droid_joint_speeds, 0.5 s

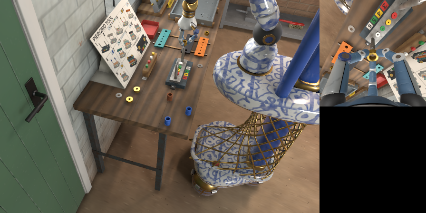R joints -9 25 -30 126 21 34 -47, 407 -109 925, 0 -1 -100, 98 18 0, 21, tips 0 -18 146, 15 9 146, -17 10 146. Torso joints 572. Base. Camera 230 1047 1745, 16 -64 -75, -96 -29 5

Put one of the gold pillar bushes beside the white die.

[0.11, 0.14, 0.12, 0.02, 0.12, -0.15, -0.10, 0.96, 0.000, 0.000, 0.000, 0.000, 0.000, 0.000, 0.000, 0.000, 0.000, 0.000, 0.000, 0.000, 0.000]
